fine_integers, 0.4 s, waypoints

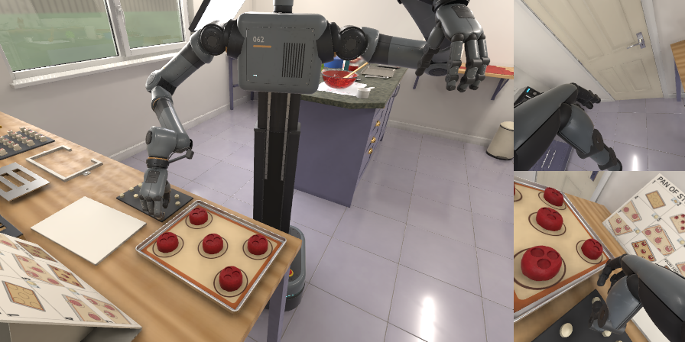R 493 -305 23, 1 1 -100, 100 2 1, 15, tips 17 25 107, 26 68 109, 6 44 75, -13 40 67. L 440 357 445, 0 -2 -100, -97 -24 0, 96, tips 17 13 122, 29 -106 123, 6 -107 125, -18 -107 121. Base. Camera 1081 56 572, -84 -11 -53, -14 99 2
49337,-30461,2323,-21921,-22462,-167,1455,1741,2472,10739,2587,6780,10874,560,4374,7462,-1312,4048,6671,43982,35748,44530,24663,-19251,138,9600,1693,1266,12196,2906,-10598,12349,560,-10691,12459,-1799,-10700,12100,0,0,0

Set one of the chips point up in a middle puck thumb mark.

49396,-30884,2110,-22117,-22270,-166,1483,1730,2482,10735,2580,6798,10870,560,4321,7510,-1313,4046,6727,43980,35759,44527,24663,-19251,139,9600,1693,1265,12196,2906,-10598,12349,560,-10691,12459,-1799,-10700,12100,7,0,1
